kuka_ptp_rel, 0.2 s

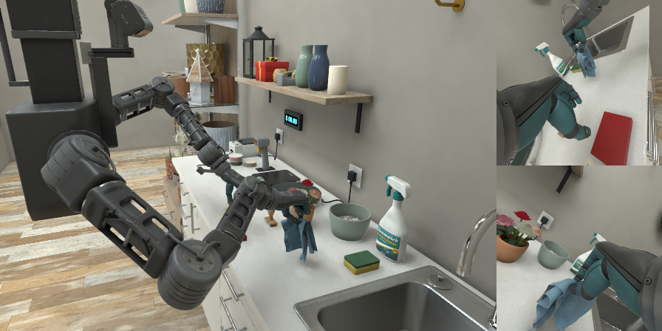R joints 45 46 -60 110 4 -60 68, 634 -174 1066, 47 2 -88, 88 1 47, 1, tips 14 28 124, 18 43 123, 6 45 63, -10 43 55. L joints 109 37 -133 114 38 -22 70, 514 55 1024, 10 -10 -99, -69 71 -14, 52, tips 15 -13 124, 21 -81 125, 4 -81 126, -13 -81 121. Torso joints 457. Base. Camera 134 -1006 1571, 34 88 -33, 93 -36 0

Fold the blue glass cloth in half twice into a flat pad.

R: PTP_REL {A1 4.49, A2 0.83, A3 -1.17, A4 -0.72, A5 12.48, A6 -1.61, A7 -7.31}
R: GRIP(0.0)
L: PTP_REL {A1 -1.22, A2 1.10, A3 1.32, A4 -0.02, A5 1.45, A6 0.20, A7 -3.35}
L: GRIP(52.3)
